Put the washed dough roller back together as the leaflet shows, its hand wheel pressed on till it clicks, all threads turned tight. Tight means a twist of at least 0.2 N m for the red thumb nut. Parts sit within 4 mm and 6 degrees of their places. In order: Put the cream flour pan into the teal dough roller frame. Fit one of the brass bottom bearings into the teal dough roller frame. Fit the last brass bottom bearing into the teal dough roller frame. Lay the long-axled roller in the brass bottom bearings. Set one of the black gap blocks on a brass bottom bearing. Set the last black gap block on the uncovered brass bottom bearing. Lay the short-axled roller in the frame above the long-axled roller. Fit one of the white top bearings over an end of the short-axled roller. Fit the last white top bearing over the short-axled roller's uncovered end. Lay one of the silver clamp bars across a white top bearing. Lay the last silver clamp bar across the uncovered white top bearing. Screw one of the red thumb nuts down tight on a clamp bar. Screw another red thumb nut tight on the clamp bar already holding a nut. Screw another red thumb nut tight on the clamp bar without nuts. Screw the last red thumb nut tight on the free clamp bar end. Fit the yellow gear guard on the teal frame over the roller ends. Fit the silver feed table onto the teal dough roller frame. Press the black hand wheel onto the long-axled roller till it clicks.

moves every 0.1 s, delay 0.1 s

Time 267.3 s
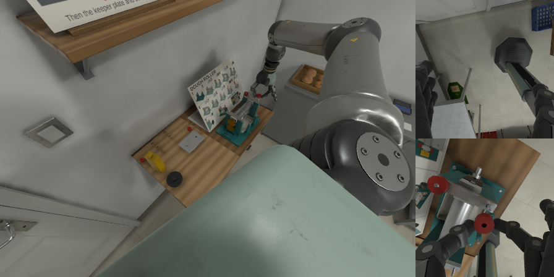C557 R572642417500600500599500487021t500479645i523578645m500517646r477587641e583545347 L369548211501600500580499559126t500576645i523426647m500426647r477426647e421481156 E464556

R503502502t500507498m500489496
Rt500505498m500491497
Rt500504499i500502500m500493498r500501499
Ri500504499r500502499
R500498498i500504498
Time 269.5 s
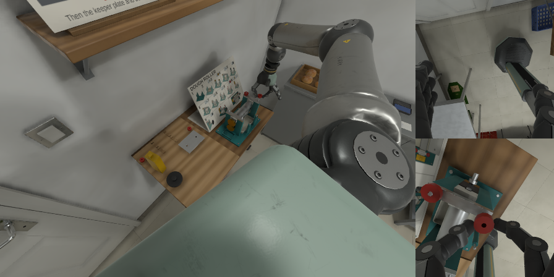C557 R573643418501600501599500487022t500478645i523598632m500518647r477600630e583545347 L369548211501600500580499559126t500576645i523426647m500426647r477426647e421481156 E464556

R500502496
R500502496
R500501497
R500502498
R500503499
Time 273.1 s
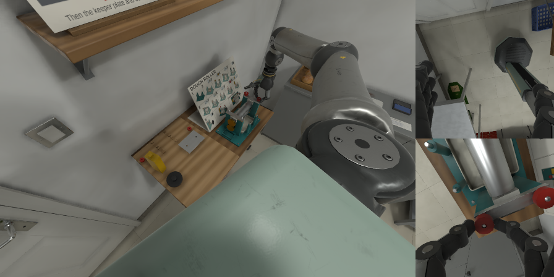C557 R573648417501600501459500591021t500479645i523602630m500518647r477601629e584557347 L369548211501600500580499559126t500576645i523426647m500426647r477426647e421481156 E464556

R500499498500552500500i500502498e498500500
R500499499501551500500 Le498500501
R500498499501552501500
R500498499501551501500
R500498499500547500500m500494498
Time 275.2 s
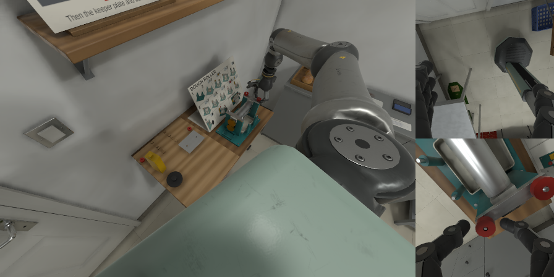C557 R573650417501600501450500587040t500471645i523603629m500528647r477603629e584556346 L369549211501600499580499559126t500576645i523426647m500426647r477426647e420481156 E464556

R500499498500447499500
R500499498500446499500
R500499498499447500500
R500499498499447500500
R500499499500448499500e497492501
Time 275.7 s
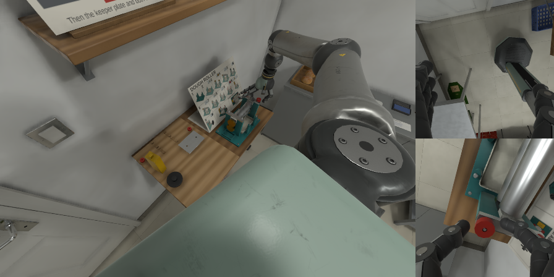C557 R573650416500600500400500504040t500471645i523603629m500528647r477602629e583555347 L369549211501600500580499559126t500576645i523426647m500426647r477426647e420481156 E464556

R500499499500447499500
R500498498500447500500
R500499497500447500500
R500499498500447500500
R500499498500447500500
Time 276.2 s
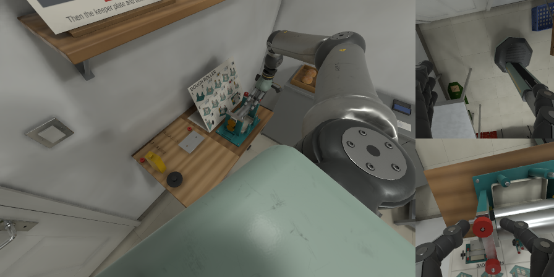C557 R573649417500600501436501423040t500471645i523603629m500528647r477602629e584551347 L369549211501600500580499559126t500576645i523426647m500426647r477426647e420481156 E464556

R499499499500447500500
R500499498500447499500
R499498499500447499500
R500499498500446500500e499500501
R500499499500446500500
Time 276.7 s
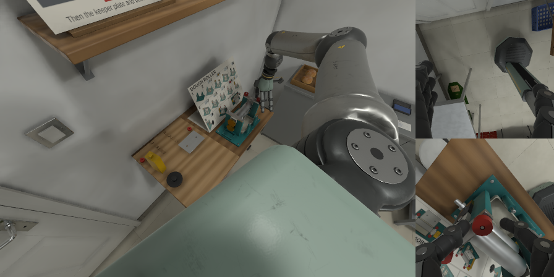C557 R573649417501600501541500409040t500471645i523603629m500528647r477602629e583549347 L369548211501600500580499559126t500576645i523426647m500426647r477426647e421481156 E464556

R500499498500448500500e499502501
R500499498500447500500
R501499498500447499500e500502501
R500499498500447499500
R500499498500450500500
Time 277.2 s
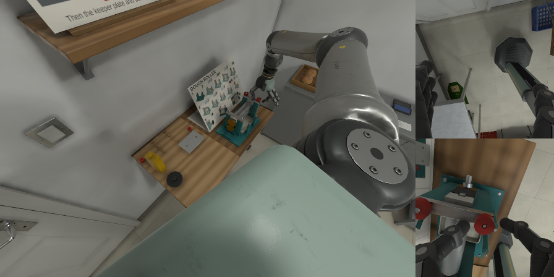C557 R573649416501600501599499486040t500471645i523603629m500528647r477602629e583549347 L369548211501600500580499559126t500576645i523426647m500426647r477426647e421481156 E464556

R499499499500469500500
R500499499500490500500
hold
R500499498
Rt500509500i500501499m500492500r500501499
Rt500510500m500489502
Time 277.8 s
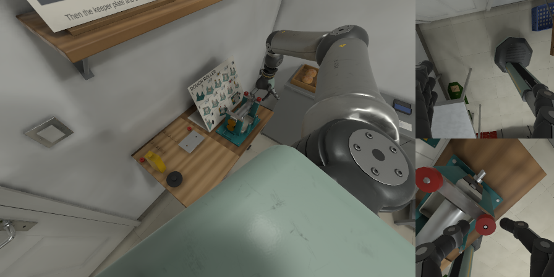C557 R573649417501600501599499513039t500471645i523603629m500528647r477603629e583548347 L369548211501600500580499559126t500576645i523426647m500426647r477426647e421481156 E464556

Rm500489501
Rm500488500
Rm500485498
Rt500503499m500485497
Rt500504498
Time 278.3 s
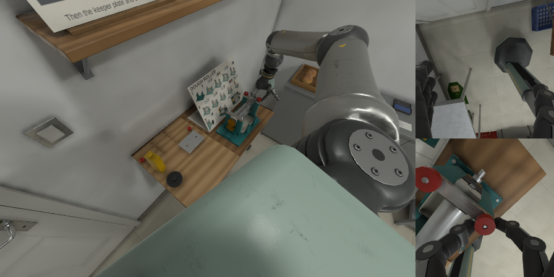C557 R573649417501600501599499513022t500479646i523604628m500518649r477602630e583548347 L369548211501600500580499559126t500576645i523426647m500426647r477426647e421481156 E464556

Rt500506498
Rt500508497
Rt500510497
Rt500512496
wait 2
R499499499500522500500
R499499499501544501500
R500499499501551501500
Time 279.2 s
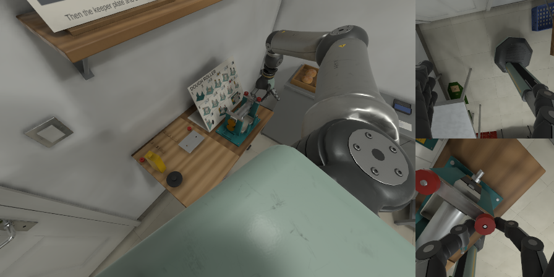C557 R573649417501600501599499490020t500480645i523604628m500518650r477602630e583550347 L369548211501600500580499559126t500576645i523426647m500426647r477426647e421481156 E464556

R501498500501552500500t500499500
R503497503501552500500
R505498506501553500500
R508498508502554499500t500498501m500493498
R507500505501554500500e500502500
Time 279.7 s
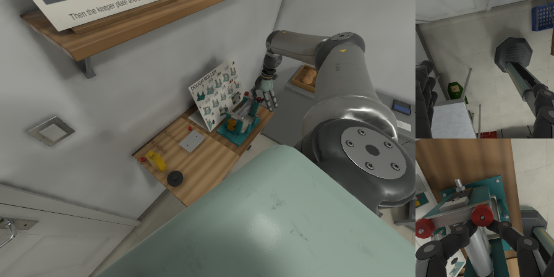C556 R572649416500600500557500418011t500481645i523604628m500510648r477602630e584552348 L369548211501600500580499559126t500576645i523426647m500426647r477426647e422481158 E464556

R508500503501554500500t500501500m500491497e500501500
R507499502501553500500t500503499
R507500500501552499500t500506498
R507500499500553499500t500509497
R507500498500553500500t500511495
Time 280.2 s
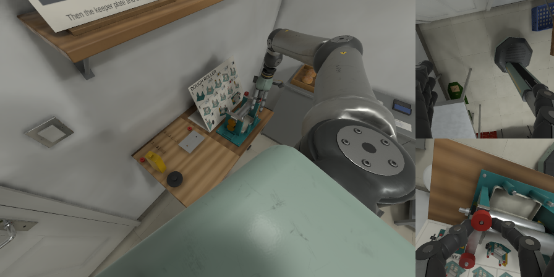C557 R571649417500600501453501412018t500477646i523604628m500513649r477602630e584554347 L369548211501600500580499559126t500576645i523426647m500426647r477426647e421481156 E464556

R507500497500553500500t500514494
R507499495500553500500
R506499493500553500500
R505499493499553500500t500503500
R502498495499553500500t500503500
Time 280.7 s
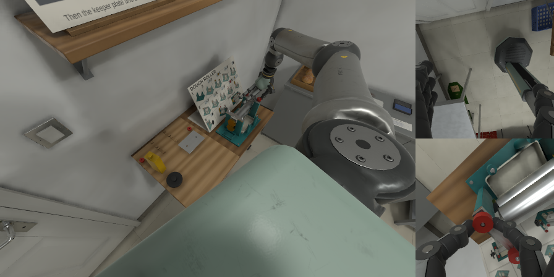C557 R572649417499600501400500492021t500480645i523604628m500518650r477602630e584557345 L369548211501600499580500559126t500576645i523426647m500426647r477426647e421481155 E464556

R501498498500552499500t500504501
R502499501501552499500t500506500e498498502
R504499504502554500500t500507499
R507499505502554500500t500506498
R511499506501555499500t500505497e498498500
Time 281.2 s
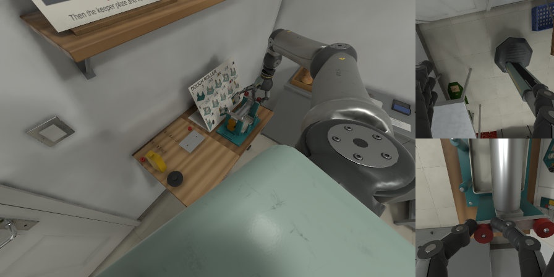C556 R571649416500600500430500571015t500481646i523604628m500514650r477602630e585558347 L369549211501600500580499559126t500576645i523426647m500426647r477426647e422481157 E464556

R511501503501553500500t500503496e498498501 Le500499500
R511500500501553499500t500501496e501500499
R511500497500554499500t500501496e499499501
R511499496500554499500t500500498e500501499
R511500495500553500500t500499500
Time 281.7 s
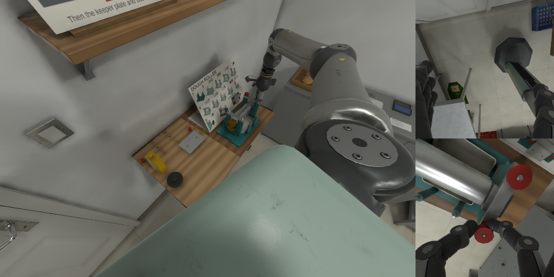C557 R571649417500600501522499598012t500482643i523604628m500511648r477602630e584558346 L369549211501600499580499559126t500576645i523426647m500426647r477426647e422481155 E464556

R510500493499552500500t500497504
R509500492499549500500
R505500492499531499500
hold
Rt500507498
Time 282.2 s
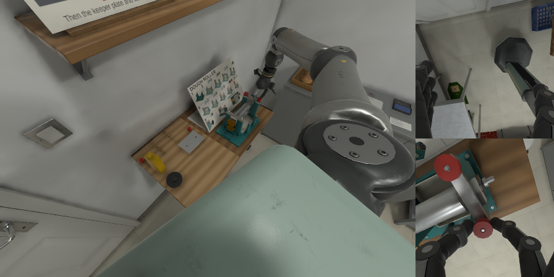C557 R572649417500600502589499546021t500476646i523604628m500515649r477602630e584559346 L369548211501600499580500559126t500576645i523426647m500426647r477426647e421481155 E464556

Rt500511496
Rt500509497m500491497
Rt500502500m500496499r500501500
R500499496500497500500t500497501m500499500r500501500
R501499496500493500500
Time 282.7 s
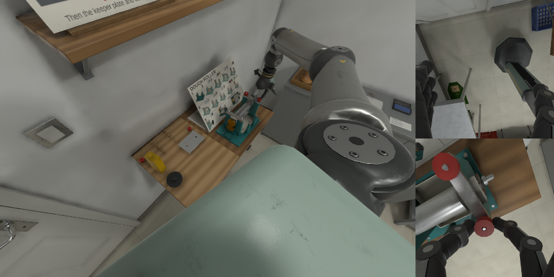C557 R573649417501600501589499546021t500479646i523604628m500517650r477602629e584559346 L369548211501600499580499559126t500576645i523426647m500426647r477426647e421481156 E464556

R501499496499488500500t500496500m500499499
R500499497499472500500r500499501
R499498498500455500500t500495500m500501499
R499498498500449499500t500494500m500504498
R499499498500447499500t500493499i500499501m500509496e498495503
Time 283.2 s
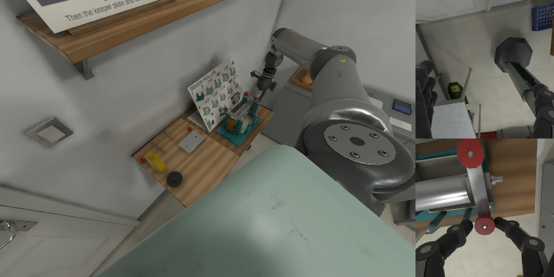C557 R573649416500600501562499578028t500474646i523604628m500520650r477602630e584559346 L369548211501600499580499559126t500576645i523426647m500426647r477426647e421481156 E464556

R499499498500448499500t500492499m500511496
R500499498500448500500t500495499m500507498
R501499498499447500500t500498499m500502500
R500499498499447499500t500501500r500500499
R500499498500448499500t500503500e499493500
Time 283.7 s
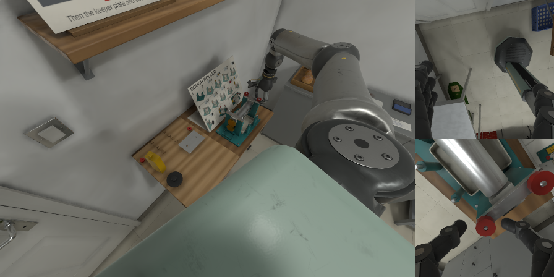C557 R573649416500600500457500590045t500466645i523603629m500529646r477602630e584557346 L369548211501600500580499559126t500576645i523426647m500426647r477426647e421481156 E464556

R500499498500448500500t500503500m500499500r500501499
R500498498500448500500t500504500m500499500r500504496
R500499498500447499500r500504496
R500500498500448499500
R499499499500448500500r500502498
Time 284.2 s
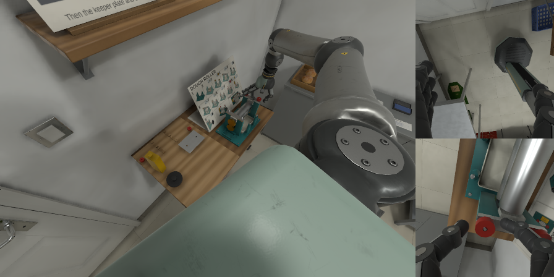C557 R573649416501600501403500523041t500470645i523603629m500528647r477600631e584554346 L369548211501600499580499559126t500576645i523426647m500426647r477426647e421480156 E464556

R499499499500448500500
R500499498500448499500e497493501
R500499498500448499500
R500499498500448500500
R500499498500448500500
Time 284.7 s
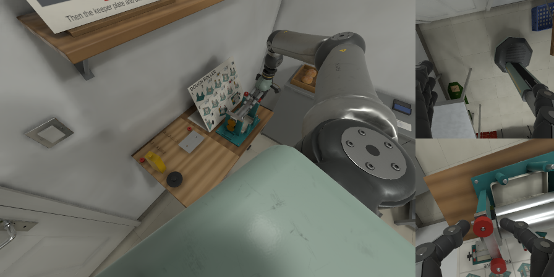C557 R573649417501600501435501424039t500471645i523603629m500528647r477599632e584551347 L369548211501600500580499559126t500576645i523426647m500426647r477426647e421481156 E464556

R500499498500448499500
R500499498500448499500
R500499498500447500500
R500498499500447500500e498500501
R500498499500447500500
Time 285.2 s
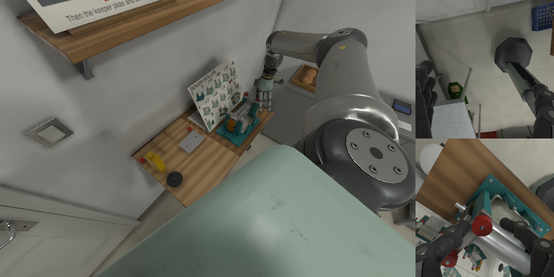C557 R573649416501600501519501402039t500471645i523603629m500528647r477599632e583549347 L369548211501600500580499559126t500576645i523426647m500426647r477426647e421481156 E464556

R499499498500448500500e498500500
R494499495500446500500
R490499491499446500500t500503499e500501500
R488499486497444500500t500503499e497502502
R487499479496443499500
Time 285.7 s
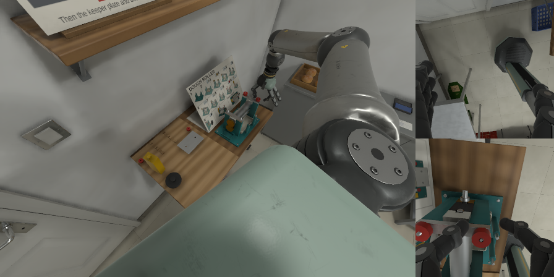C557 R574649419501600505595501468037t500473644i523603629m500528647r477599632e581549344 L368548210501600499580500559126t500576645i523426647m500426647r477426647e418481153 E464556

R492498479498446498500
R500499492499467499500t500497501
R503502501499488500500
hold
hold
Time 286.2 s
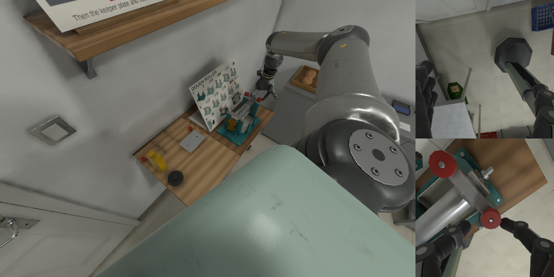C556 R573649417501600501596499529039t500472645i523603629m500528647r477599632e583549349 L369549211501600500581499559126t500576645i523426647m500426647r477426647e421481158 E464556

hold
hold
R498494495
R498494496
hold
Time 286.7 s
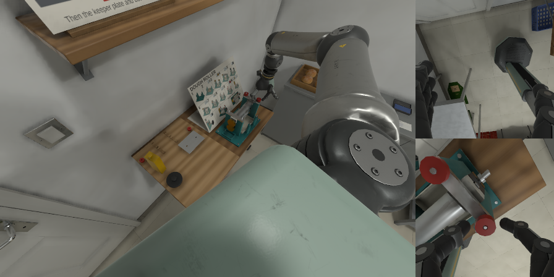C557 R573649416501600501596499529039t500471645i523603629m500528647r477599632e583548347 L369548211501600499580499559126t500576645i523426647m500426647r477426647e421481156 E464556

hold
hold
R500499499
Rt500508500i500501499m500490500r500505495
Rt500509500m500489501
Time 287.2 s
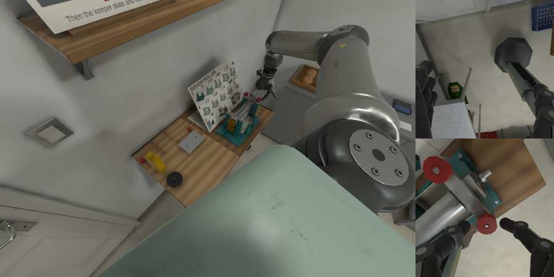C557 R572649416501600501596499529039t500471645i523603629m500528647r477599632e583548347 L369548211501600499581499559126t500576645i523426647m500426647r477426647e421481156 E464556

R500498497m500489501
Rm500489500r500505495
Rm500488500
Rm500487499
Rm500487498
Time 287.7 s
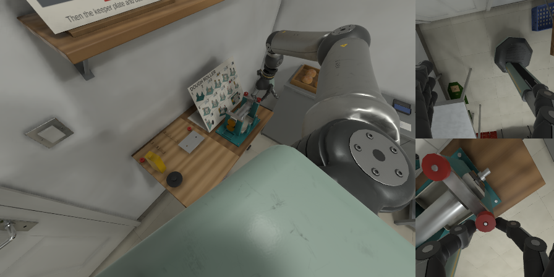C557 R573649416501600501596499529022t500480645i523604628m500519649r477600631e583548347 L369548211501600500580499559126t500576645i523426647m500426647r477426647e420481156 E464556

hold
Rt500502501m500489497
hold
Rt500503501
Rt500504500
Rt500504499
R497499499500503501500
R497499499500522501500
R497500499501543501500
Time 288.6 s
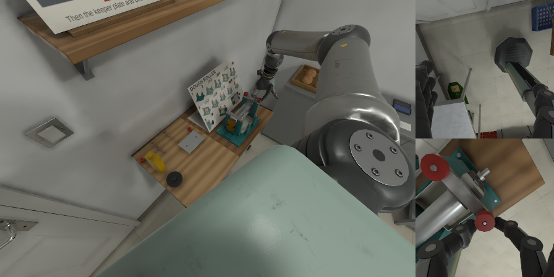C557 R573649416501600501596499527019t500481646i523604628m500518650r477600631e583548347 L369548211501600500580499559126t500576645i523426647m500426647r477426647e420481156 E464556

R498499500501552500500
R499499500500553500500t500499499
R499499500500554501500t500499498
R500499500501554501500t500500497
R500499500501554500500t500502496
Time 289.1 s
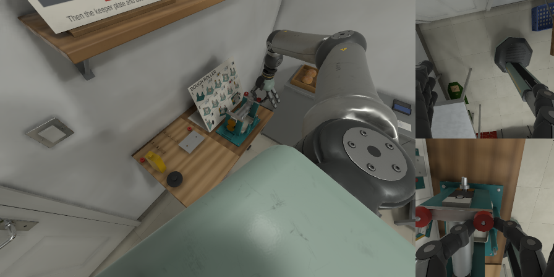C557 R572649416501600500580500440020t500479646i523604628m500516650r477600631e584551347 L369549211501600500580499559126t500576645i523426647m500426647r477426647e421481156 E464556

R501498500501554500500t500505496
R501498500501555500500t500508497
R502498500500555500500
R503498499500554501500e498500502
R503498498501554500500t500504502
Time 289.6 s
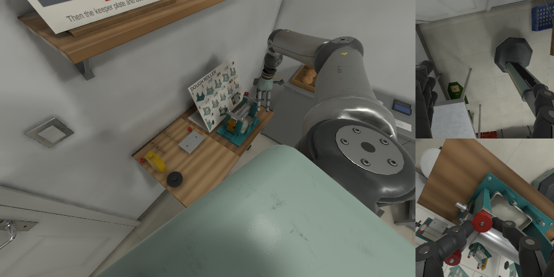C557 R572649416500600500481500402020t500478643i523604628m500515650r477600631e584554346 L369548211501600499580499559126t500576645i523426647m500426647r477426647e421481156 E464556

R503498497501554500500t500506503
R504498496500555500500t500509503
R504498496500554500500t500513501
R503500495500555500500t500515498
R503500494500554501500t500517494
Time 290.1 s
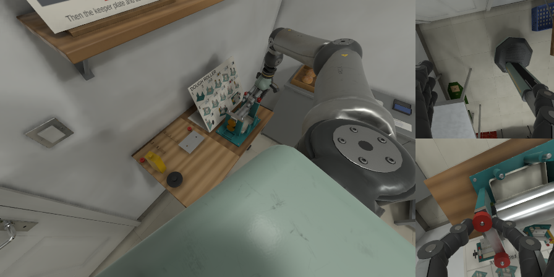C557 R572648417500600502411501455020t500478648i523604628m500516650r477600631e585555346 L369548211501600499580499559126t500576645i523426647m500426647r477426647e421481155 E464556

R502500494499554501500
R500500493499555501500
R498500493499554501500t500498497e497501501
R497500494500554501500t500496494e498500502
R497500495500554500500t500494493e497502502
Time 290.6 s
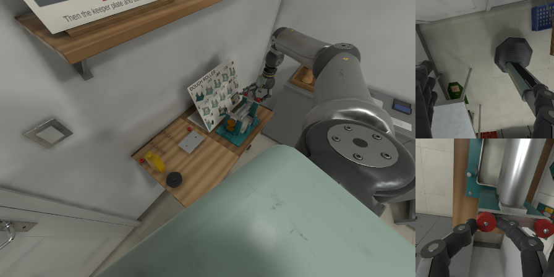C557 R573649417500600502415499552020t500482647i523604628m500520651r477600631e584557345 L369548211501600499580500559126t500576645i523426647m500426647r477426647e420481155 E464556

R499499495500554500500t500497493e498501502
R501499496500554501500t500500496e499501502
R502499497500554501500t500503501e498502502
R504499497500554501500t500504504
R504499496500554500500t500503505e498501502
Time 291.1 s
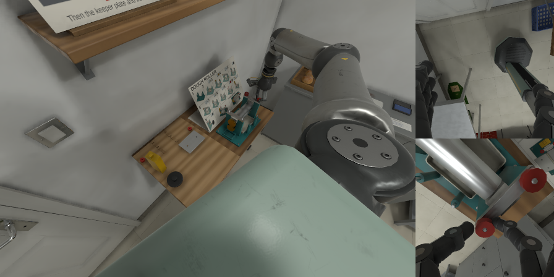C557 R572649417500600501509499600021t500478640i523604628m500517650r477600631e585558345 L369548211501600499581499559126t500576645i523426647m500426647r477426647e421481156 E464556

R503499495500554500500e499500501
R502499495500555500500t500503504e498502501
R502499495500551501500t500505504
R501499495500532500500t500506503
Rt500507500
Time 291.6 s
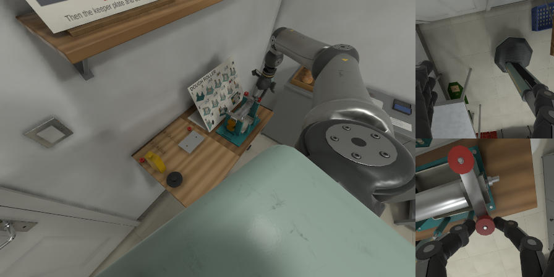C557 R572649416500600501584499555021t500479647i523604628m500518650r477600631e585558345 L369548211501600499580499559126t500576645i523426647m500426647r477426647e421481155 E464556

R500499496499502500500t500507496
Rt500506493
hold
Rt500500499m500491498r500504497
R500499496500499500500t500500501m500497499r500501499
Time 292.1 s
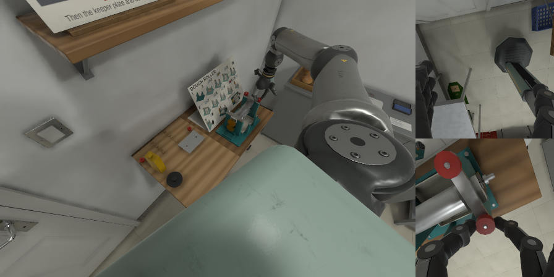C557 R573649416501600501589499546021t500480645i523604628m500519651r477600631e585559345 L369548211501600499580499559126t500576645i523426647m500426647r477426647e421481156 E464556

R500499497500497500500t500500502m500501500r500499500
R500499497500494500500r500499501
R500499498500488500500t500500501m500501500r500497503
R500499499500472500500t500499501m500501500
R500499499500456499500t500497500m500503499r500499500
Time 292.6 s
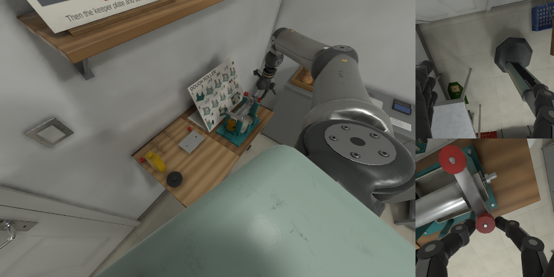C557 R573649416501600501580499560024t500479647i523604628m500521651r477600631e585558346 L369548211501600500580499559126t500576645i523426647m500426647r477426647e421481156 E464556

R500499498500448499500t500495499m500505498r500502498
R499498498500447499500t500494498i500499501m500505496r500503497
R500499498499447499500t500494498
R500499498499447500500t500493499m500505498e496494502
R500499498500447500500t500496499m500503499
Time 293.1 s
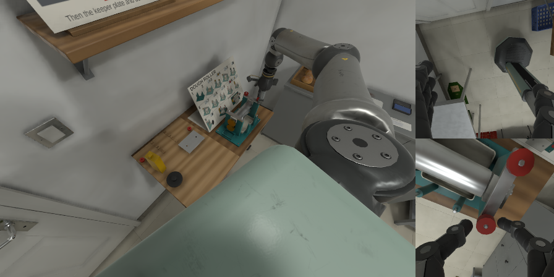C557 R573649416501600501506499600034t500474646i523603629m500525647r477598633e584557346 L369548211501600500580499559126t500576645i523426647m500426647r477426647e421481156 E464556

R500499498500448499500t500499500
R500499498500448499500r500503498
R500499499500448499500t500501500
R500499499500448500500m500499500r500504496
R499499498499447500500r500503497e495495502
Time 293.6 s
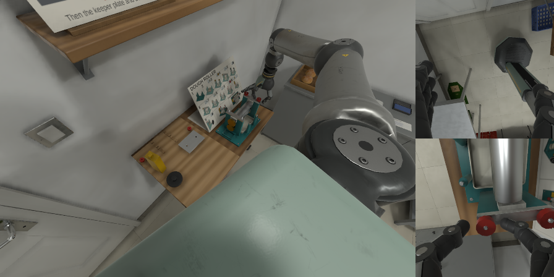C557 R573649417501600501414500550040t500471645i523603629m500528646r477600632e585555346 L369548211501600500580499559126t500576645i523426647m500426647r477426647e421481156 E464556

R500499498500447499500
R499499498500447499500
R500499498500448499500
R500499498500448500500
R500499498500447500500e498493501
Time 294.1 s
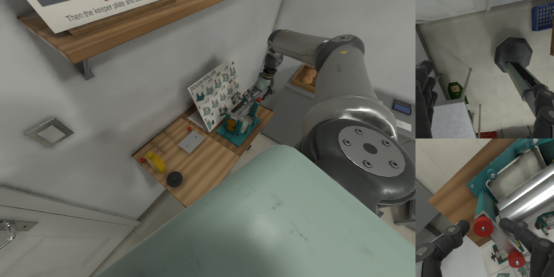C557 R573649416501600501411501454039t500471645i523603629m500527646r477602629e584552346 L369548211501600500580499559126t500576645i523426647m500426647r477426647e421481156 E464556

R500499498500448499500
R499498498500447499500
R500499498500448500500
R500499499500448500500
R500499499500447499500
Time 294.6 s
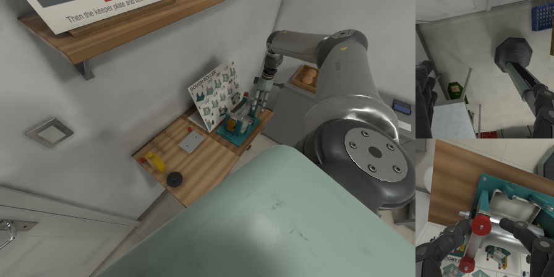C557 R573649416500600501490501400039t500471645i523603629m500527646r477602629e584550347 L369549211501600500580499559126t500576645i523426647m500426647r477426647e421481156 E464556

R500499498500447499500e498502500
R500498498500447500500
R501499498500447500500
R500498499500448500500
R499499498500447499500e498503501
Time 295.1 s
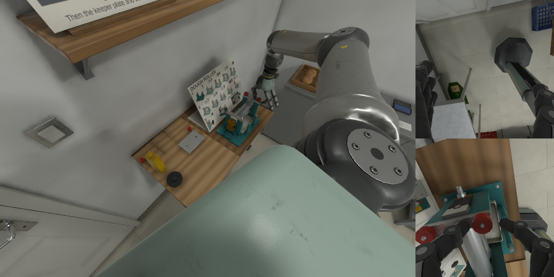C557 R573649416500600501572500431039t500471645i523603629m500527646r477602629e584549347 L369548211501600500580499559126t500576645i523426647m500426647r477426647e421481156 E464556

R499499499500447499500
R501499498500448500500
R500498498500451500500
R500499498500470500500
R499499499500489500500
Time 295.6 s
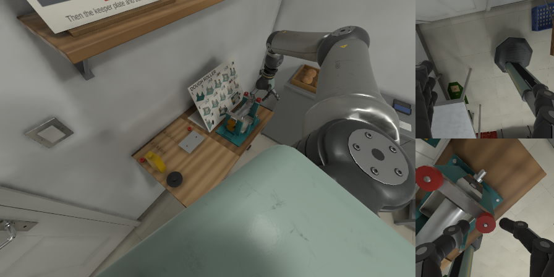C557 R573649416501600501598499522039t500471645i523603629m500527646r477602629e584548347 L369548211501600499580499559126t500576645i523426647m500426647r477426647e421481156 E464556

hold
R500499498
Rt500509500i500501499m500491500r500501499
Rt500510500m500489502
Rm500489501
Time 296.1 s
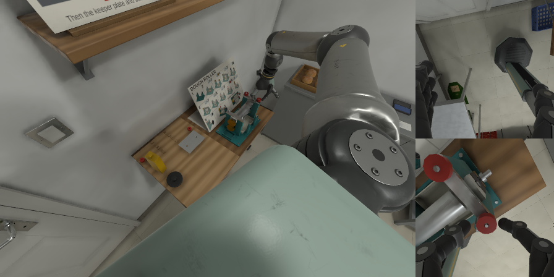C557 R573649416501600501595499531032t500474645i523603629m500524647r477603629e583548347 L369548211501600500580499559126t500576645i523426647m500426647r477426647e421481156 E464556

Rm500489501
Rm500487499
Rm500486498
Rt500502499
Rm500488497
Rt500504498
Rt500505498
Rt500506497
Rt500507498
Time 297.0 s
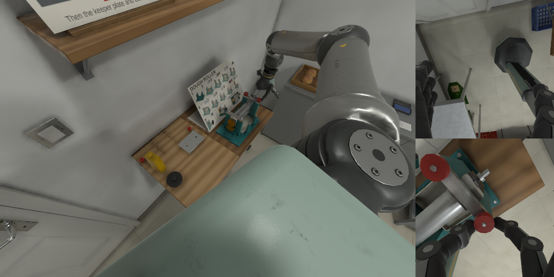C557 R573649416501600501595499531020t500480645i523604628m500518650r477603628e583548347 L369548211501600500580499559126t500576645i523426647m500426647r477426647e420481156 E464556

hold
R497499498500503501500
R497499499500522501500
R498499499500543501500
R498498500501552500500
R499498500501554500500
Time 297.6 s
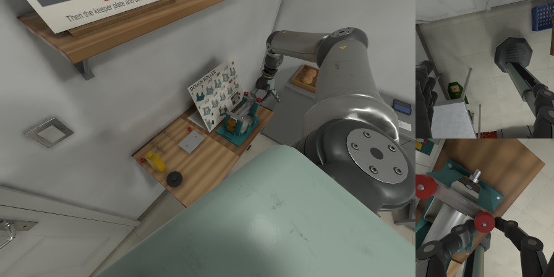C557 R573649416501600500599499488020t500481645i523604628m500518650r477603628e583549347 L369548211501600500580499559126t500576645i523426647m500426647r477426647e420481156 E464556

R500498500501553501500t500499500
R501498500501555501500
R501498500501554500500
R501498500500553500500t500503500
R501499500500554501500t500506499e497503501
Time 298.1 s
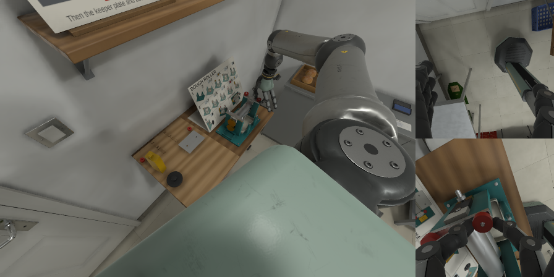C557 R572649416501600501534500406021t500477646i523604628m500516650r477603628e584553347 L369548211501600500580499559126t500576645i523426647m500426647r477426647e421481156 E464556

R502499500501555501500t500509498
R503498499501554500500
R503498498500554500500
R503498498500555500500t500504499
R503498497500554500500t500506498
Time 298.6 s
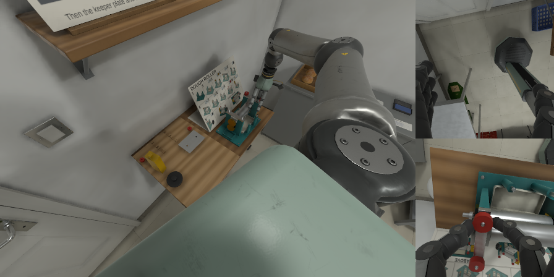C557 R572649417500600501446501416020t500478646i523604628m500516650r477603628e585554346 L369548211501600499580499559126t500576645i523426647m500426647r477426647e421480156 E464556

R503498496500554500500t500508497
R503498496500555500500t500510496
R503498495500555500500t500512495
R502498494500554500500t500513494e499501500
R501498496501553501500t500514493
